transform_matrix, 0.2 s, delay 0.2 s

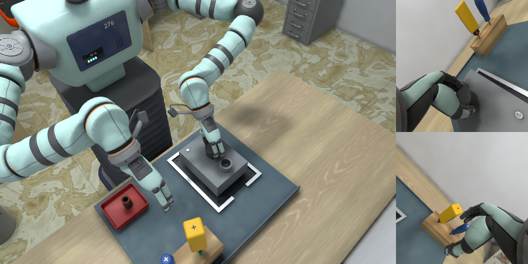R 567 -160 289, 1 2 -100, 100 0 1, 62, tips 12 2 105, 18 77 106, 3 77 105. L 486 77 134, 2 1 -100, -99 15 -1, 37, tips 13 -15 104, 18 -64 105, 3 -64 105. Base. Camera 864 -262 877, -49 37 -79, 66 75 -5
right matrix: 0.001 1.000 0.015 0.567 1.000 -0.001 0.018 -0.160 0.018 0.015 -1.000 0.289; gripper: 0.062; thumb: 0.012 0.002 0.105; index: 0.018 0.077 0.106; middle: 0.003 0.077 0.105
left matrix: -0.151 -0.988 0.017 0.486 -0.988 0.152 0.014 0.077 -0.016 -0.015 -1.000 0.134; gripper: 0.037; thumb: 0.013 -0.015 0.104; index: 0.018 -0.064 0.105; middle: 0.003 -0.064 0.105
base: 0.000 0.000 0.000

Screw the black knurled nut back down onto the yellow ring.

right matrix: 0.001 1.000 0.014 0.567 1.000 -0.001 0.017 -0.160 0.017 0.014 -1.000 0.289; thumb: 0.013 0.002 0.104; index: 0.018 0.077 0.105
left matrix: -0.803 -0.595 0.017 0.485 -0.595 0.803 -0.012 0.079 -0.006 -0.020 -1.000 0.133; gripper: 0.022; thumb: 0.014 -0.031 0.101; index: 0.017 -0.054 0.104; middle: 0.004 -0.059 0.104
